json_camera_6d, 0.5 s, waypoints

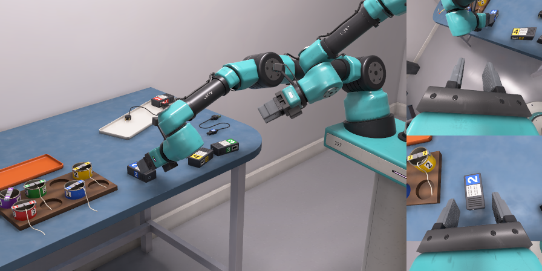R -158 82 1774, -58 34 74, 67 -31 67, 67. L 178 -62 1662, -87 48 12, 23 19 95, 39. Camera 875, 0 -91 -41
{"right": {"position": [-0.158, 0.082, 1.774], "rotation": [-0.458, -0.888, 0.045, 0.674, -0.314, 0.669], "gripper": 0.067}, "left": {"position": [0.178, -0.062, 1.662], "rotation": [-0.434, -0.858, 0.275, 0.234, 0.187, 0.954], "gripper": 0.039}}

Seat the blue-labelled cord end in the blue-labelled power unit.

{"right": {"position": [-0.173, 0.112, 1.800], "rotation": [-0.451, -0.891, 0.044, 0.680, -0.311, 0.664], "gripper": 0.067}, "left": {"position": [0.178, -0.062, 1.662], "rotation": [-0.434, -0.858, 0.275, 0.234, 0.187, 0.954], "gripper": 0.039}}
